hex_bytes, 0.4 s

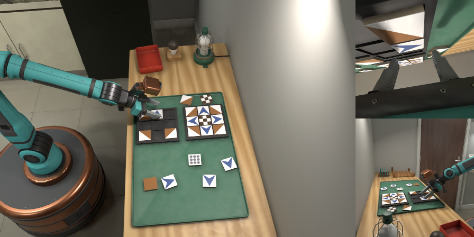R -123 1022 831, 79 61 10, -13 0 99, 62. Camera 1935, -3 80 61, 100 3 0

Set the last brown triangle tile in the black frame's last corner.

6C68B292353981F5DB6F4
